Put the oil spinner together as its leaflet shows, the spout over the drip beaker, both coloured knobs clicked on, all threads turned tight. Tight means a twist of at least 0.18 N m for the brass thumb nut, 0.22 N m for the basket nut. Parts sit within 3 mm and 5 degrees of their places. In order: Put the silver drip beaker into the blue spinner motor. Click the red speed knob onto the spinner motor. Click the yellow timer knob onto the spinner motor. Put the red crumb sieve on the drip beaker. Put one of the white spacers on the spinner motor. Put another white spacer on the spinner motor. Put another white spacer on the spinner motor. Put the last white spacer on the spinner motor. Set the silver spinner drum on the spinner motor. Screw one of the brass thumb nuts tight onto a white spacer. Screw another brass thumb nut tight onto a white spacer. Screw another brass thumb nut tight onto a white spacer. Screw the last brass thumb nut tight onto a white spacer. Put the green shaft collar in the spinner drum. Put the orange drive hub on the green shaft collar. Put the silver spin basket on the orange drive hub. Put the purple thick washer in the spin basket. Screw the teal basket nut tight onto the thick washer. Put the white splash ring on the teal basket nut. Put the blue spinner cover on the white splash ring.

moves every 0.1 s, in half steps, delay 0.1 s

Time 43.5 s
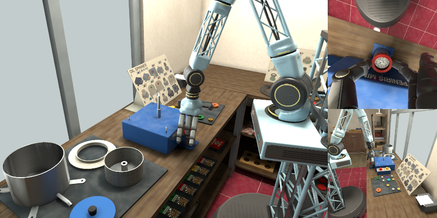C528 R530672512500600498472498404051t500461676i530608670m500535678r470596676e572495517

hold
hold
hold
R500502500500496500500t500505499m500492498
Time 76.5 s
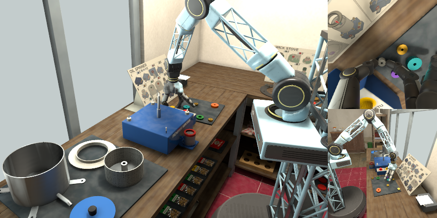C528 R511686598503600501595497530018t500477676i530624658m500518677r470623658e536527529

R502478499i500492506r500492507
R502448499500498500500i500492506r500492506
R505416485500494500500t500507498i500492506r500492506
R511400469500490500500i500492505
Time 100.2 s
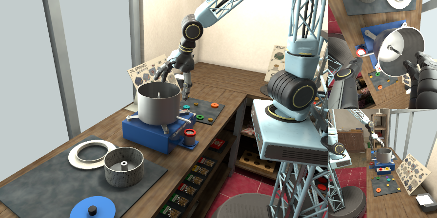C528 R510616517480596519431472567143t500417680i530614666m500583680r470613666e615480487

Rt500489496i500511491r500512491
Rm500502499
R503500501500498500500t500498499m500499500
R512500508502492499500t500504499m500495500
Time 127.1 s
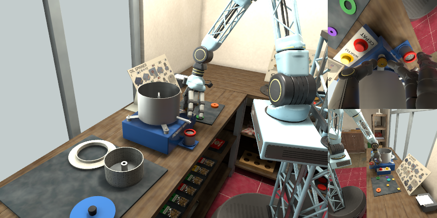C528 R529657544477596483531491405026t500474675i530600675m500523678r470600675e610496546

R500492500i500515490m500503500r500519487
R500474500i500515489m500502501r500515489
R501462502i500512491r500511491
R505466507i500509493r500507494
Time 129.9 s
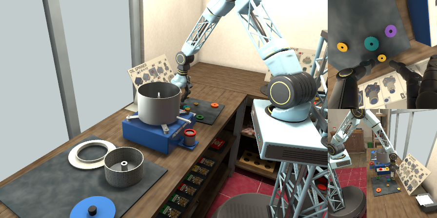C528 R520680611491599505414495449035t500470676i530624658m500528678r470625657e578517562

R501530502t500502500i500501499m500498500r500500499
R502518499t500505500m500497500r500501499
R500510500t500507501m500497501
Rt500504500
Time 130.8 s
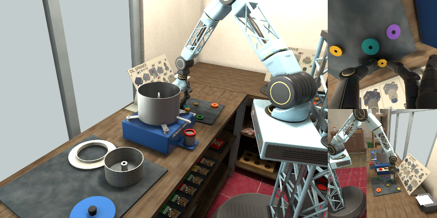C528 R520686612491599505414495449023t500475676i530622660m500521678r470623658e575521565

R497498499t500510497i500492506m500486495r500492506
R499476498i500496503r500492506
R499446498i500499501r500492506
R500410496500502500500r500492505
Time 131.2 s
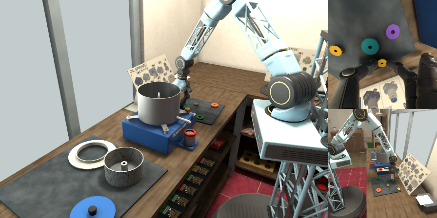C528 R520683611491599505414495449021t500476675i530608670m500521678r470612667e577518562

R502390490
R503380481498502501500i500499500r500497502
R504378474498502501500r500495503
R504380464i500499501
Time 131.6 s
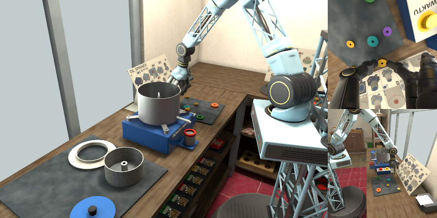C528 R520663609491599505414495450017t500478675i530608670m500518677r470606671e584508553

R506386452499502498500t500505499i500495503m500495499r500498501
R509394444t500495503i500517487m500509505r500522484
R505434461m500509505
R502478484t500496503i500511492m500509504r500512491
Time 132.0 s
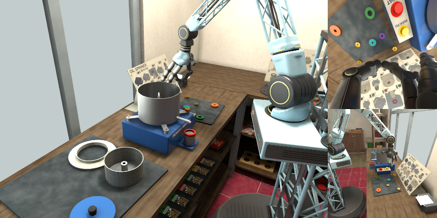C528 R522636599491599506413495451004t500483674i530614666m500511676r470614666e594493534

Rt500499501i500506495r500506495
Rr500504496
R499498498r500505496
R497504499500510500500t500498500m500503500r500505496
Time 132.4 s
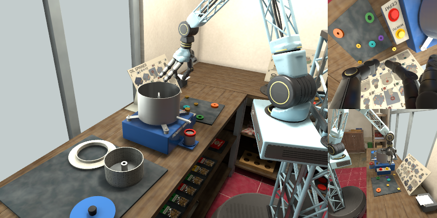C528 R522636598491599505413495451013t500481676i530622659m500517678r470621660e594493534

R491514499496542502500t500494500i500502498m500506500
R481522497494570500500t500491500m500509500r500501499
R478528499492582501500t500491500m500509500r500501499
R477530497494584500500
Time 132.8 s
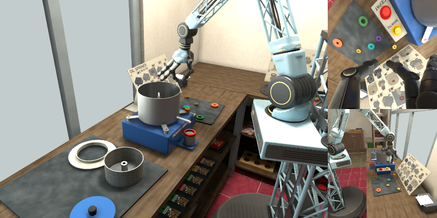C528 R520638598492600505403494477022t500476676i530623659m500522678r470624658e590495534

R479530496494584500500i500503497
R474530496496582500500
R475530498496582502500
R475532498496582502500
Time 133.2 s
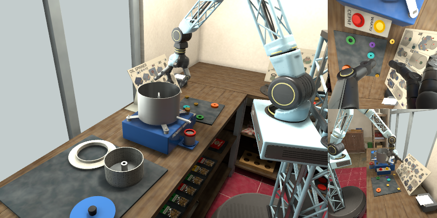C528 R515645597495600504408494539034t500470676i530623659m500528678r470623658e579498533

R474534496496584502500
R472536496498584501500
R472536496498582501500
R474534496498582501500
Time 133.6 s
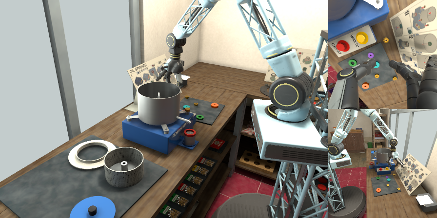C528 R509652597498600504448495585034t500470676i530622659m500528678r470623658e567503531

R473536498498584501500
R472536496500584500500
R472536495500582500500
R474536496500582500500
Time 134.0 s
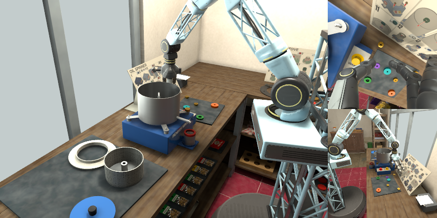C528 R503661596501600504516496599035t500470676i530622659m500528678r470623658e551512527

R477538497500582500500
R480540500502576499500
R488546498502552499500
R497550499502526499500
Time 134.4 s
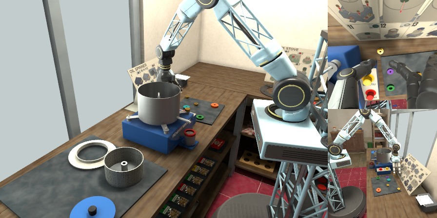C528 R499668596503600503563496578035t500470676i530622659m500528678r470623658e542518523

R501548502
R500540500501502502500
R499524498
R500510500
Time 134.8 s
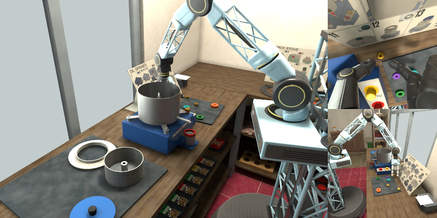C528 R498678596503600503572495569035t500470676i530622659m500528678r470623658e537524525

hold
hold
hold
R498512501t500501500i500502498m500499500
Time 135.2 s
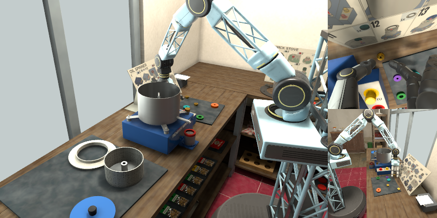C528 R498679596503600503572496569035t500470676i530622659m500528678r470623658e536525526

R494526500i500503497
R494534500
R496530502i500504496
R500524500
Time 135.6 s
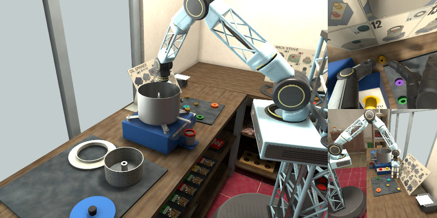C528 R497684596503600503572496569033t500471676i530622660m500527678r470623658e534528527

R500518500t500502500i500503497m500499500
R500512500t500505500m500495500
R500508500t500505500m500492500
Rt500505500i500503497m500495500
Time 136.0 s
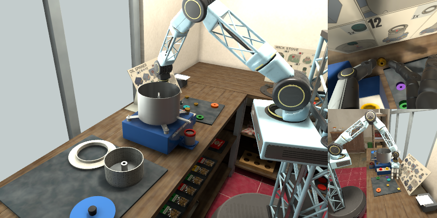C528 R497688596503600503572496569028t500473676i530621660m500525678r470623658e533530529

Rt500505500m500495500
Rt500505500m500495500
Rt500503499i500503497m500496499r500501499
Rt500504498i500501499m500493497r500498501
Ri500499501r500496503
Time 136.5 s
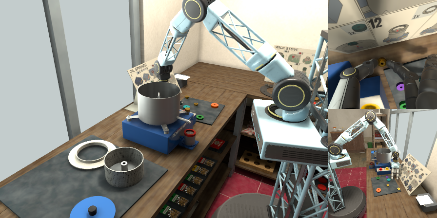C528 R497688596503600503572496569021t500476676i530620661m500520678r470623659e533531529

Rt500507498i500498501m500492497r500496503
R503502503i500498501m500492498r500499501
R505500507i500498501
R508500514i500494504r500502498
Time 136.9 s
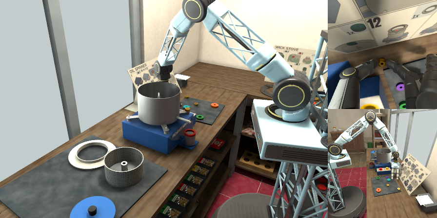C528 R498688596503600503572496569019t500477676i530617663m500519678r470614666e533531529

R508500518i500493505
R509500520
R509500522r500497502
R510500518r500495504
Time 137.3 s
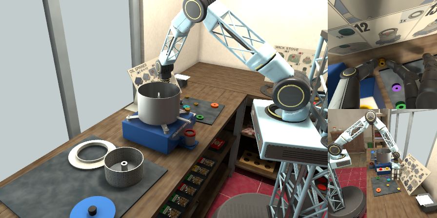C528 R499688600503600503572496569019t500477676i530610668m500519678r470615665e534531532

R508496514
R504492509
R503488507r500500499
R502488506m500496499r500502498
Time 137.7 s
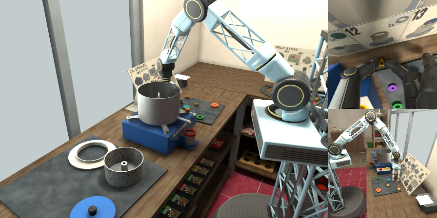C528 R501686603503600503572496569009t500481675i530610668m500513676r470611668e535531533

R502488504t500503499m500497499r500501499
R501492502t500503499i500499501m500496499r500497502
R500496500t500499501i500515489m500505502r500513490
Rt500498502
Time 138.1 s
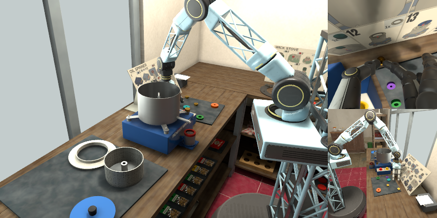C528 R501685603503600503572496569004t500484674i530612667m500510676r470613666e535530532

hold
hold
R500484500503500497500r500501499
R501468497505500496500i500501499
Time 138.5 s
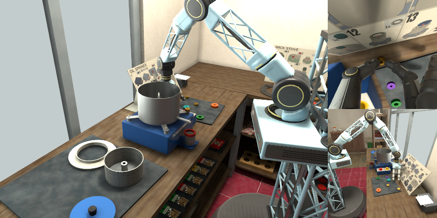C528 R501685603503600503572495569011t500481676i530624658m500516678r470625657e535530532

R500464494505500496500
R501470497504500494500
R500484500
hold
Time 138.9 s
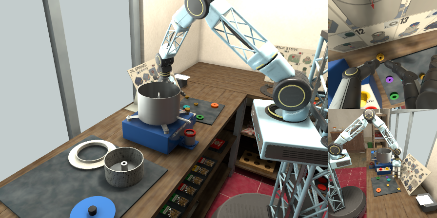C528 R501677603507600507572490569012t500481676i530625657m500516678r470625657e535527526

hold
hold
R499500498m500501501
Rt500489504m500511504
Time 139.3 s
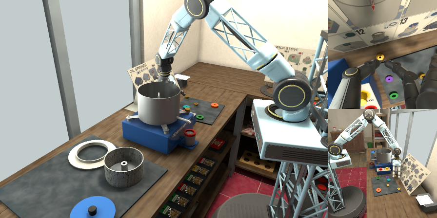C528 R501677603507600507572490569012t500481676i530625657m500516678r470625657e535527526

Rt500466508m500530506
Rt500441504m500553504
Rt500441498m500554500
Rt500455493m500543495
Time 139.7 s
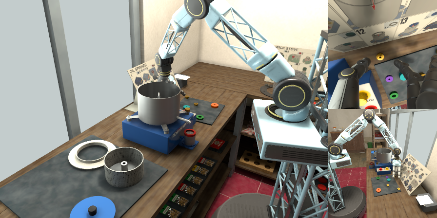C528 R501677603507600507572490569108t500433683i530625657m500564685r470625657e535527526

Rm500526493
Rt500488495
Rt500493498
Rt500498498m500500499
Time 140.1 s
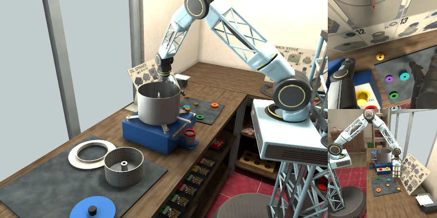C528 R501677603507600507572490569152t500409677i530625657m500589678r470625657e535527526

R500502500t500503499m500495500
R500504500t500508499m500492500
R500506500t500509499m500490500
R500506500t500510500m500490500
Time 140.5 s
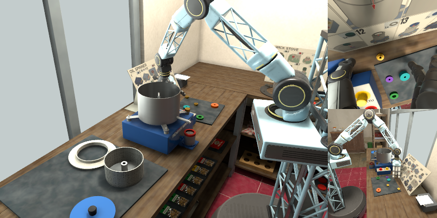C528 R501678603507600507572490569145t500414676i530625657m500583678r470625657e535527526

R500506500t500510500m500489500
R500506500t500508500m500489500
R500506500t500506500m500489500
R500506500t500506500m500489500
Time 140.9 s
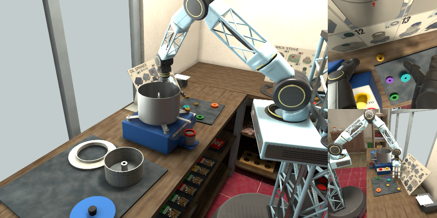C528 R501679603507600507572490569121t500425676i530625657m500569678r470625657e534528526

R500506500t500507499m500489500
R500504500t500508499m500489500
R502504499t500508499m500489500
R502504499t500508500m500488499
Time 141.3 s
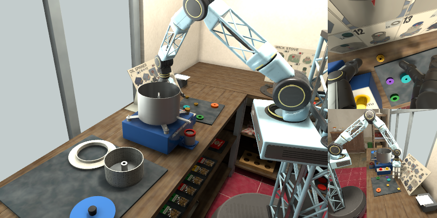C528 R501681603507600507572490569100t500433676i530625657m500556678r470625657e534528527

R500506500t500509500m500488494
R500506500t500510500m500488489
R500506500t500510500m500489485
R500504500t500509500m500490488
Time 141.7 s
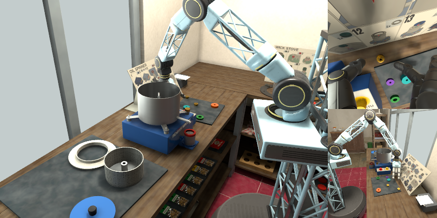C528 R501682603507600507572490569071t500444676i530625657m500538667r470625657e533529527

R500504500t500509498m500496493
R500504500t500510492m500497497
R500504500t500511487m500497499
R500504500t500511484
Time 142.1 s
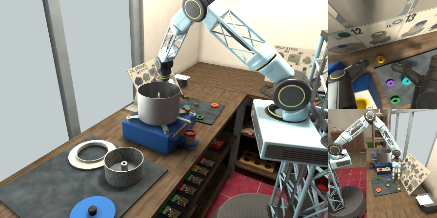C528 R501683603507600507572490569055t500454672i530625657m500533660r470625657e533530527

R500504500t500511489
R500506500t500506497m500498499
Rt500498505i500497503m500495498r500498502
R500504500t500496502i500499500m500499500r500500499
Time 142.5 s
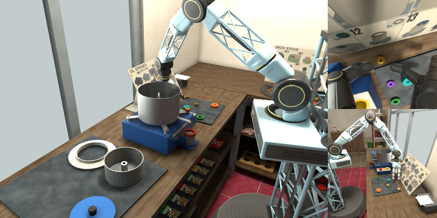C528 R501684603507600507572490569040t500466659i530625657m500530660r470625657e533530528

R502504499t500500498
R500504500t500504496i500501499m500502501r500501499
R500504500
R500504500
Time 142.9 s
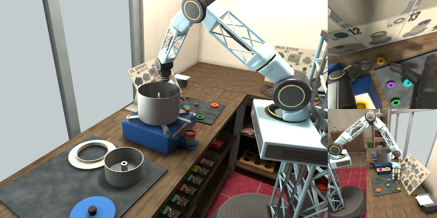C528 R501685603507600507572490569040t500465659i530620661m500529660r470621660e532531528

R500504500t500502499i500504496
R500504500t500502500
Ri500503497
Ri500504496
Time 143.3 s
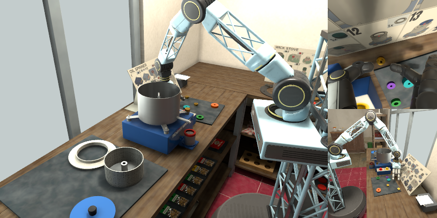C528 R501686603507600507572490569038t500468658i530622660m500529660r470623659e532531528

Ri500503497
hold
R500502500
R500512500
R500524500499500503500i500503497
R501528502
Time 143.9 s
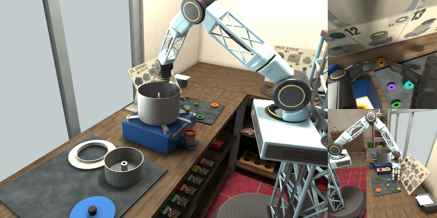C528 R501687603507600507572490569038t500468658i530621661m500529660r470623658e532532529

R503524501499500503500
R500514500i500503497
hold
Ri500503497
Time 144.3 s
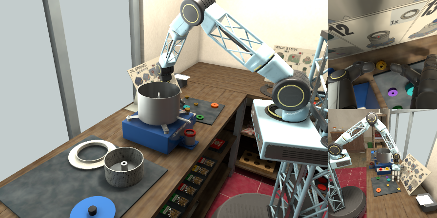C528 R501692603505600506572492569038t500468658i530619662m500529660r470623658e531534532

Ri500503497
Ri500506494
R500504500
R500508500
R500510500
R500508500
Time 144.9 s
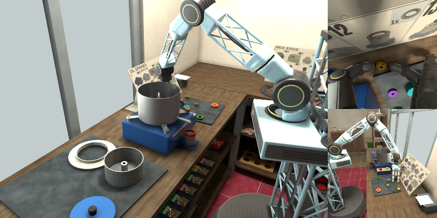C528 R501692603505600506572492569038t500468658i530618662m500529660r470623658e531535532

R500498500
hold
hold
hold
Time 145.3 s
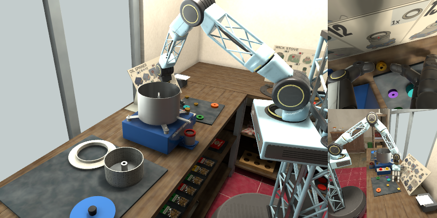C528 R501693603505600506572492569037t500469658i530619662m500529660r470623658e531535532

R500500500
hold
Rt500502500m500498500
R502500499t500505500m500495500
hold
Rt500504500m500495500
Rt500503500m500495500
